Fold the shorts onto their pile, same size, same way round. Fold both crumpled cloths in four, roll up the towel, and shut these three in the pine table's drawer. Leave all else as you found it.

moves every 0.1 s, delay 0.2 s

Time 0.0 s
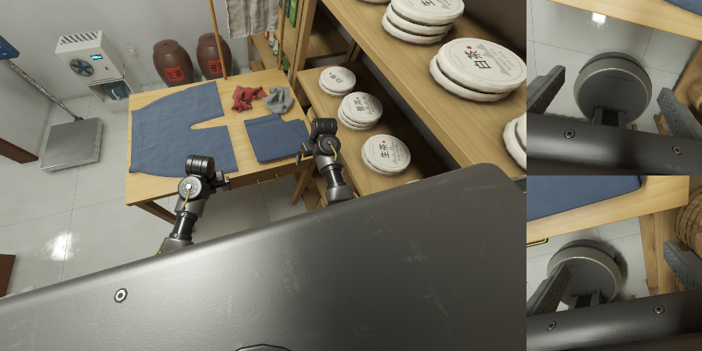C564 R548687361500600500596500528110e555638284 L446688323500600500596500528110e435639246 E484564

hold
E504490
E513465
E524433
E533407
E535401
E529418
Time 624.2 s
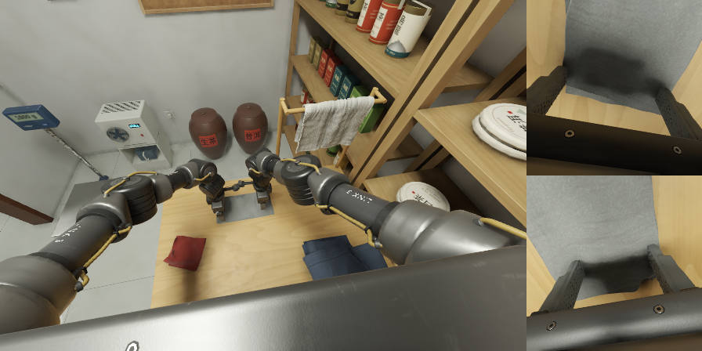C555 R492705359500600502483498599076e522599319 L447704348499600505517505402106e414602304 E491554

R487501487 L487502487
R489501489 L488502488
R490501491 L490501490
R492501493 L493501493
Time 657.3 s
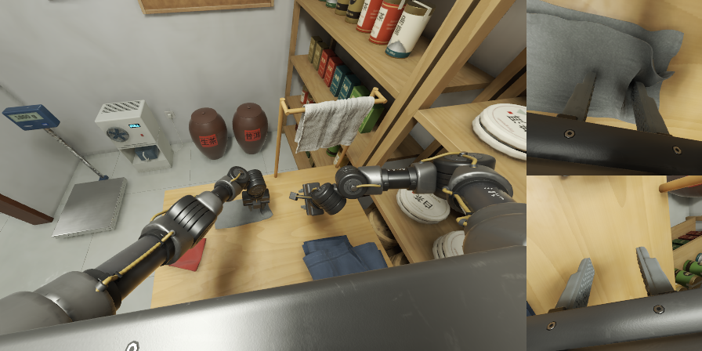C555 R535674345483587547487451586051e610591315 L488703348500600500599500515050e451612296 E491554

L497489499
L497492499
L498496500
L499498500500500501500
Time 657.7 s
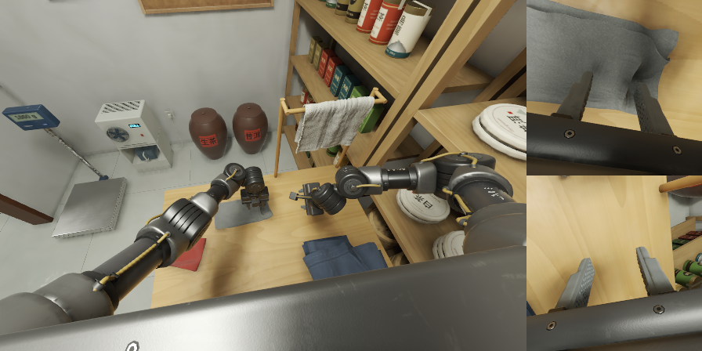C555 R535674345483587547487451586051e610591315 L486698348500600500599500515050e447614295 E491554

hold
L500500500
hold
hold
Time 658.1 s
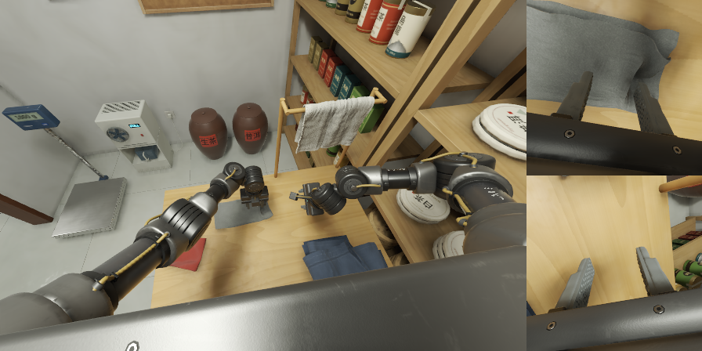C555 R535674345483587547487451586051e610591315 L486697348499600500599500515050e447614295 E491554

R499500500499502501497 L499498499500501499500
R499500500498504501500 L497497499500502499500
R498500500497508502500 L494494499501504499500
R496501500495510503500 L492492499502506498497
R494502501493513504496 L489489498503508498500
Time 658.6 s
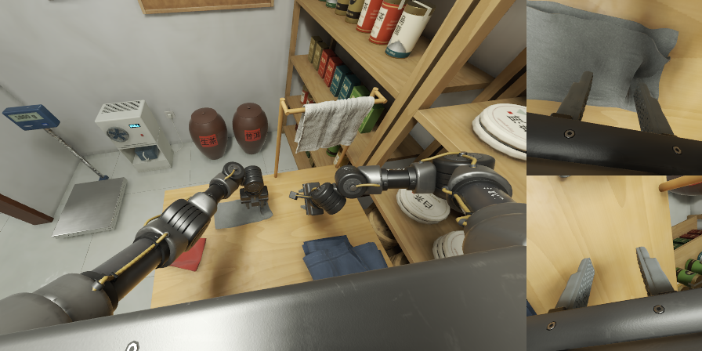C555 R534674345483587546490452587051e609592315 L486697348500600500599500514050e446615294 E491554

R492503501492515505493 L485488497503509498500
R491503501492517505500 L484487496503509498500
R489504500491517505497 L483488496502509497497
R488504501491517505500 L483489496502510497500
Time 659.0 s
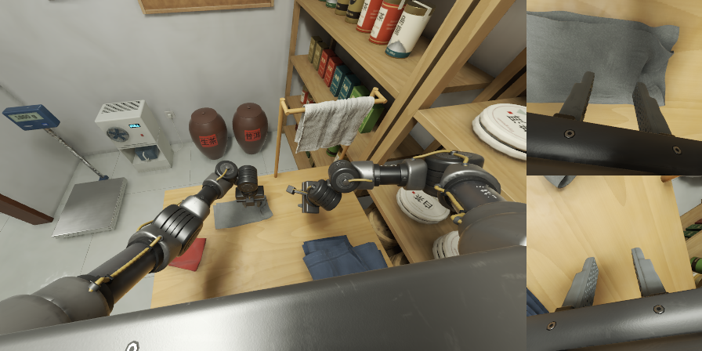C555 R532675346486590541509460591041e604593318 L481693347503600504600497503047e439619291 E491554

R487505501491517505497 L482489496503510497500
R485505501492517505500 L481490496503510497500
R485505501492517505497 L480491495503509497497
R483505501491516505500 L479492496503510498500e477502498
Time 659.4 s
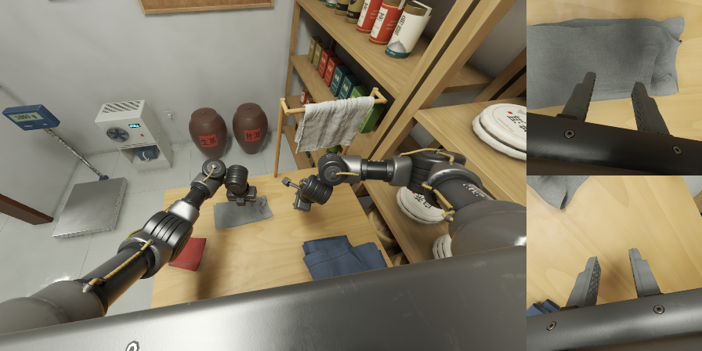C555 R528676346488593534529470591035e598595320 L475689346507600507599494492044e434621289 E491554

R483506501491516506496 L479493496503510498500e465494505
R483506501492517505500 L478495496503510498500e460490506
R483507502493518503497 L477497494503511499494e461492501
R480507502493518501500 L476497493504512500500e465495497
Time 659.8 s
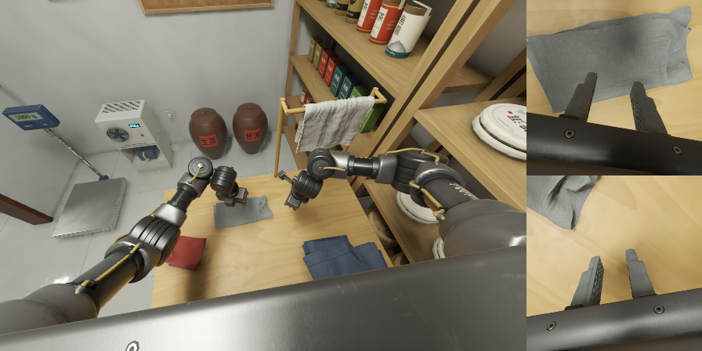C555 R522678347488596526550483585028e591597323 L468685345511599510597491479041e424622288 E491554

R479508502494518500497 L475497493505513501497e465495496
R478508502494518499500 L474497494505514502500e463494495
R476509502494518498496 L473497494505514502497e463492494
R474511502494518498500 L472497494506514502500e461490493
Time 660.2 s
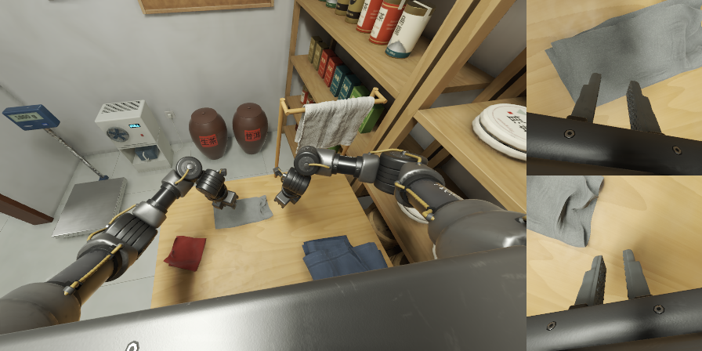C555 R514682347491598519571493570022e577601325 L458684342513598514592493462032e406620287 E491554

R472512503495519499497 L470497493506514502497e459488491
R470513502495519499500 L469498492506514502500e458485491
R469512501494519499497 L468498492505514502497e460485488
R467513501494518498500 L467499492505514502500e463488484
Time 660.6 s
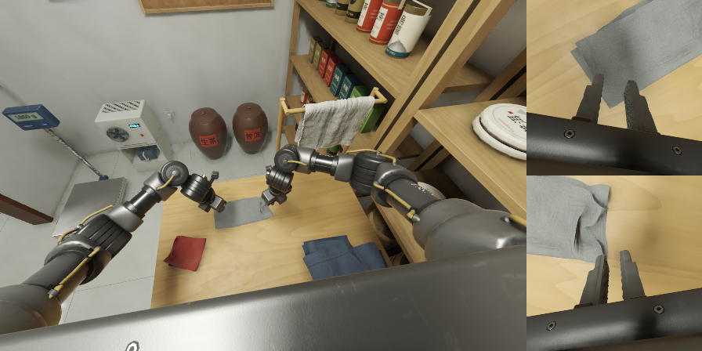C555 R506685348497599514584495554015e566602325 L448683340513597519585499447026e395617284 E491554

R467514502494518498500 L467499492505514502500
R469513502495516499500 L470499492505512501500
R474511502496514499497 L475499493505510501497
R480508502498510500500 L481499495504507501500
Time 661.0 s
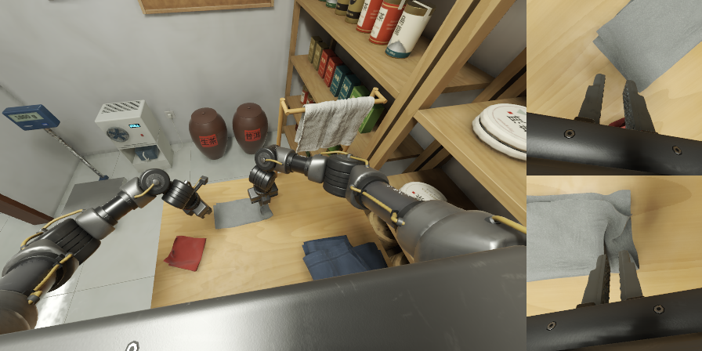C555 R493691349501600506595497532012e546603324 L436683337514596523573505432023e381612279 E491554

R486505501498507500500 L488500496502505501500
R494503501
L498500500500501500500
hold
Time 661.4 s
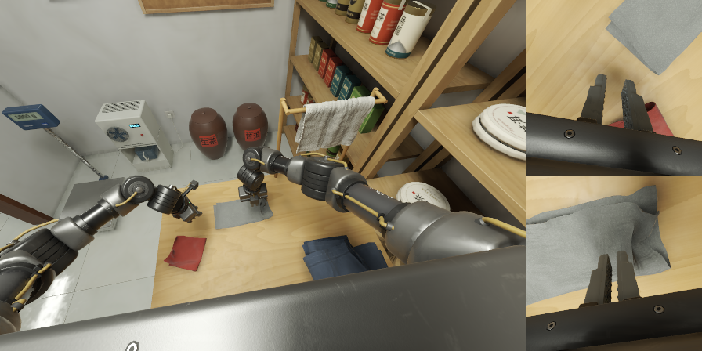C555 R485694349503600501598497518008e533602321 L428682335516595526566510425020e374610273 E491554

hold
hold
R500502500
R499505500
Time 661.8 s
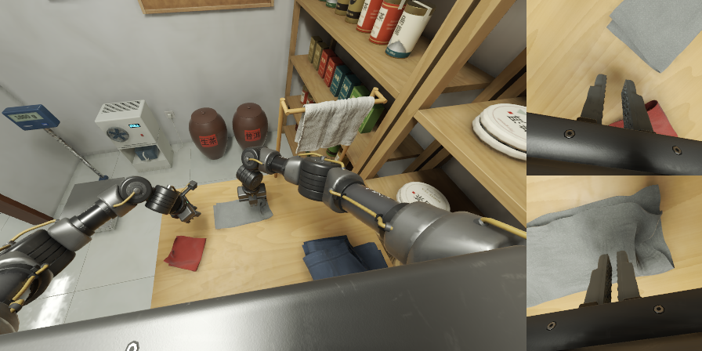C555 R485695349502600500599498517008e532602321 L427682335516595526565510425020e373610272 E491554

R499509500
R498511499
R499513499
R498513499
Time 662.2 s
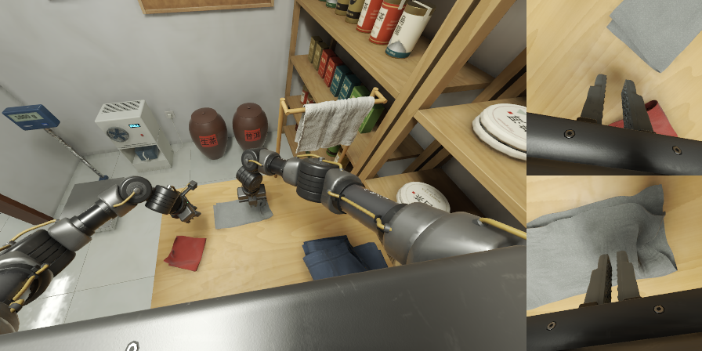C555 R484697349502600500599498517008e530602320 L428682335516595526565510425020e373610272 E491554

R498513499
R497513499
R499511500
R499508500
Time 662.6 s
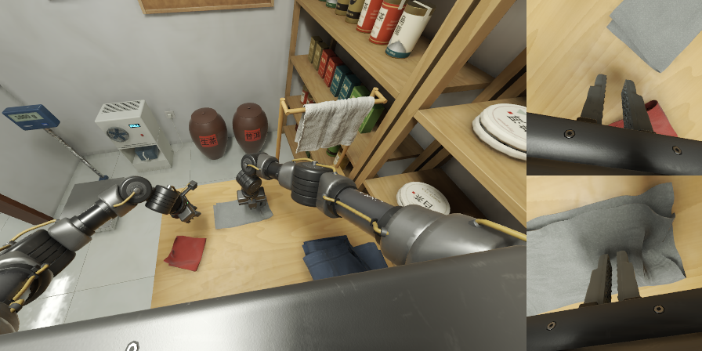C555 R483703349502600500599498517008e525604317 L428682335516595526565510425020e373610273 E491554

R500504501501500500500
hold
hold
hold
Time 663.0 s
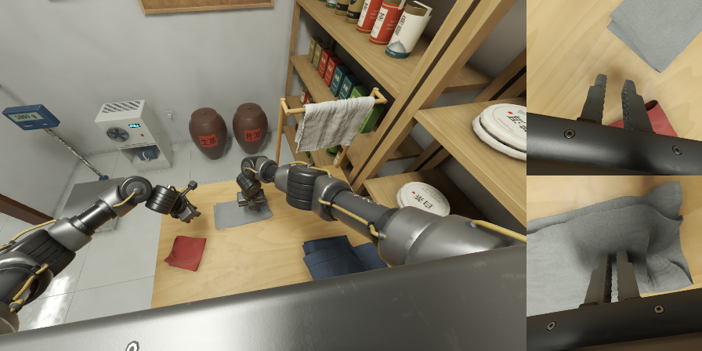C555 R483705349503600501599497517008e523604316 L428682335516595526565510425020e373610273 E491554

hold
R500501500
hold
R500501499
R500501499
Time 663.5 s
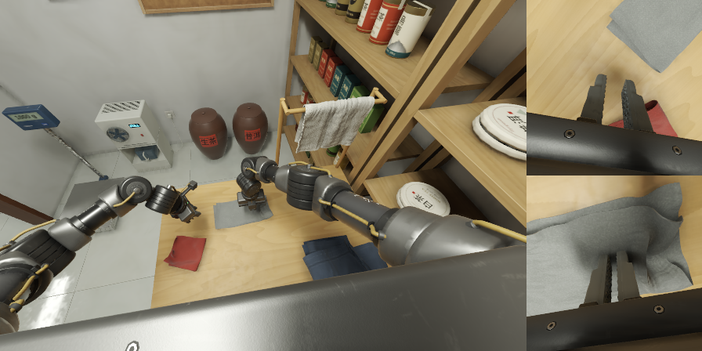C555 R483705349503600501599497517008e523604316 L428682335516595526565510425020e373610273 E491554

R500502500
hold
hold
hold
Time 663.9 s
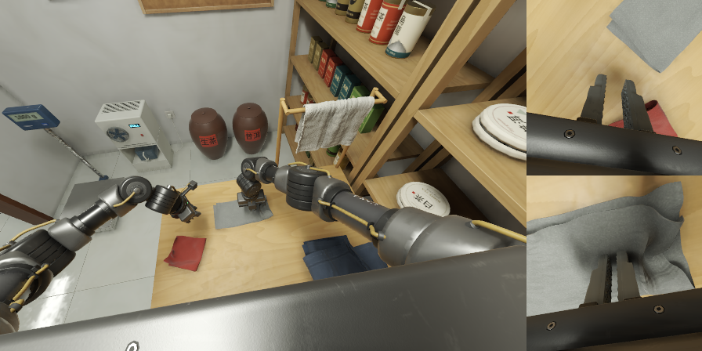C555 R483705349502600501599497517008e523604315 L428682335516595526565510425020e373610273 E491554

hold
hold
R500501500
hold
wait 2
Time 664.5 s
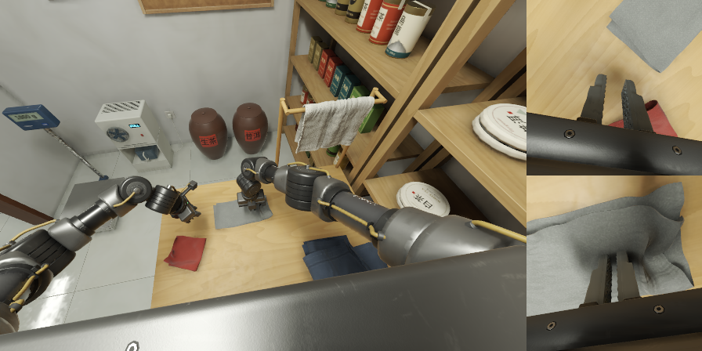C555 R483705349502600501599497517008e522604315 L428682335516595526565510425020e373610273 E491554

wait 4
R502501500500500500509
R503501500
R505501501500500500516
R506501501
R506501500500500500509
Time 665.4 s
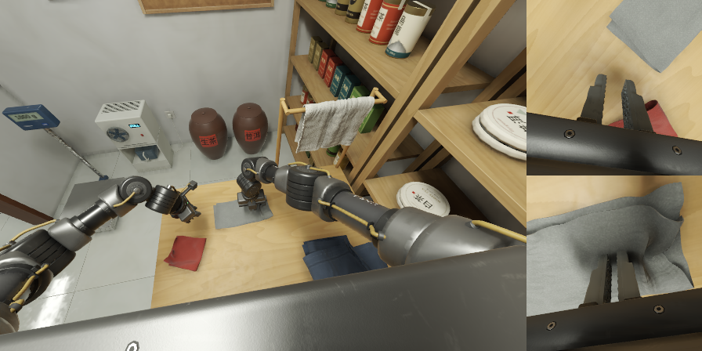C555 R484705349502600501599497517015e523604316 L428682335516595526565510425020e373610273 E491554

R507501500
R506501500500500500508
R506501501
R506502501500500499508
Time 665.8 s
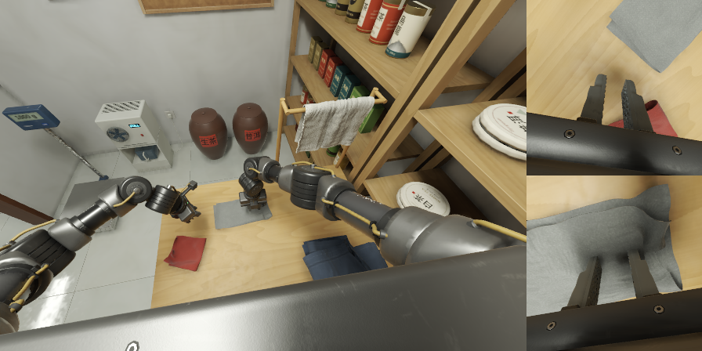C555 R486705349502600501599498517039e527605317 L428682335516595526565510425020e373610273 E491554

R506501501
R506501501500500500508
R507501501
R506501500500500500508
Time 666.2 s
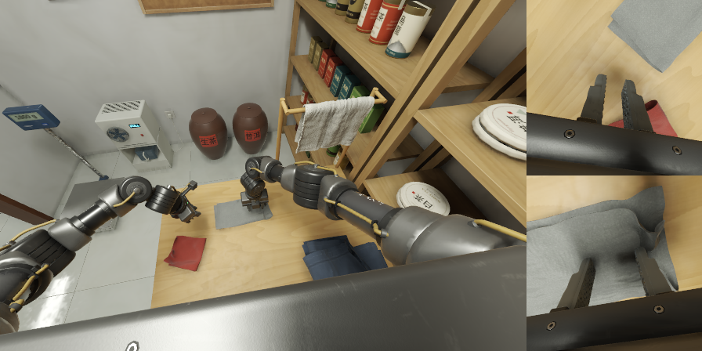C554 R487705350503600501599497517048e528605317 L428682335516595526565510425020e373610273 E491554

R507501500
R506501500500500499508
R506501501
R506502501500500500508
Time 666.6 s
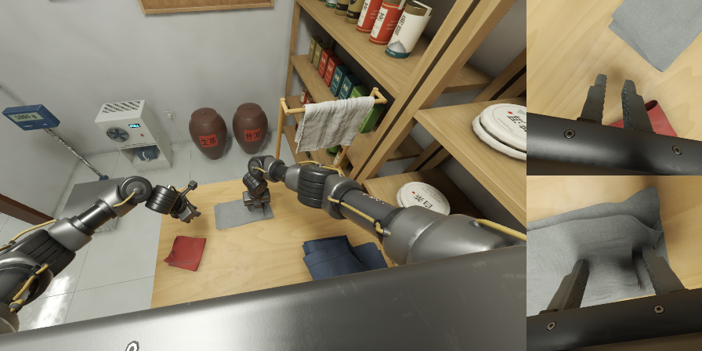C555 R489705350502600501599498517064e531606318 L427682335516595526565510425020e373610273 E491554

R507501501
R506501500500500500508
R506501501
R504501500
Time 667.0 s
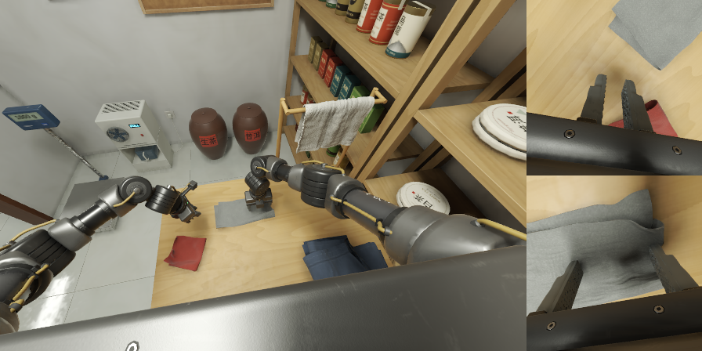C555 R492705351502600501599498517086e535606319 L428682335516595526565510425020e373610273 E491554

R503501500
hold
hold
hold
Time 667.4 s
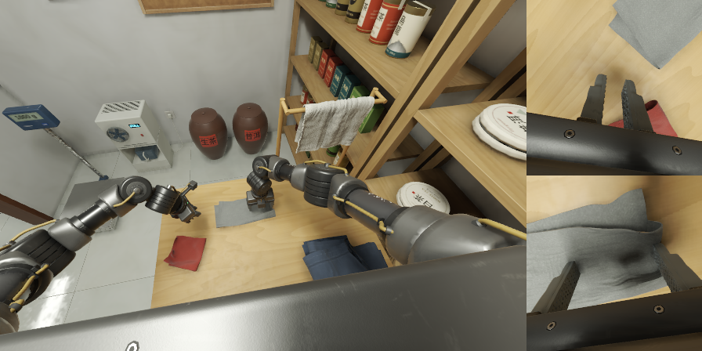C555 R493705351502600501599498517088e536607319 L428682335516595526565510425020e373610273 E491554

R501498500500500500496
R501496500499500500490
R501492500499500500490
R500489500499500501490
R500487500
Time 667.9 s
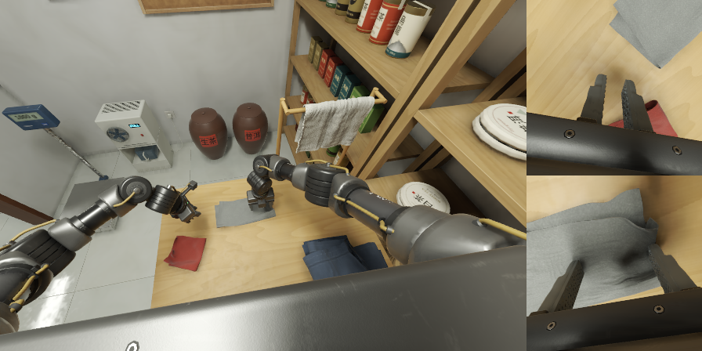C555 R493704351502600501599498517078e536606319 L428682335516595526565510425020e373610273 E491554

R500488500499500501486
R498490499
R496492498500500501494
R495494498
